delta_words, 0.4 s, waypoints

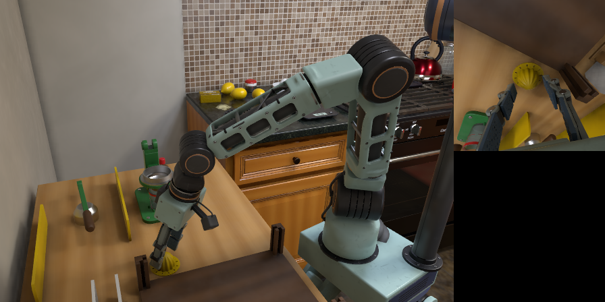R -134 570 660, -29 95 14, -42 0 -91, 56. Base. Camera 618, 0 43 90, 100 -1 0

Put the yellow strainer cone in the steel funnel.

R down 6 tipaway 0 B500500500
